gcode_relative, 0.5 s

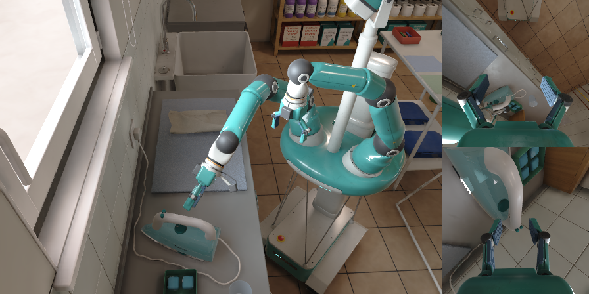R 779 -154 170, 72 -2 -69, 65 34 68, 53. L 438 -33 324, 0 0 -100, 0 100 0, 96. Camera 1228 376 1080, -54 -48 -69, -67 74 1

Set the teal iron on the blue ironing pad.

T1 G91 G1 X16.4 Y-2.8 Z-16.0 A1.9 B-0.3 C1.6 S50.2
